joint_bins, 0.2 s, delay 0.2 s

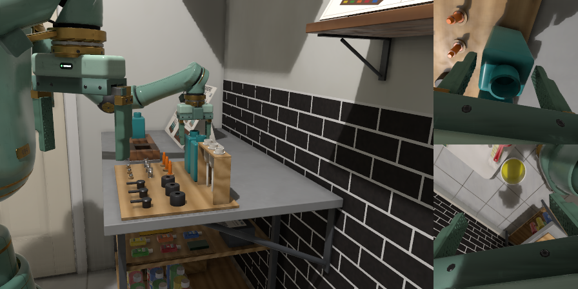R joints 57 61 -38 123 145 -150 44, 385 -314 257, -1 0 -100, -94 34 0, 110. L joints 46 26 -17 78 90 -143 -9, 538 341 116, 1 0 -100, 97 26 1, 75. Torso joints 363. Base. Camera 536 -784 375, 6 97 -23, 100 -6 3

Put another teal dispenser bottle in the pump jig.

128 128 128 128 128 128 128 255 128 128 128 127 126 129 126 80 128 128 128 128
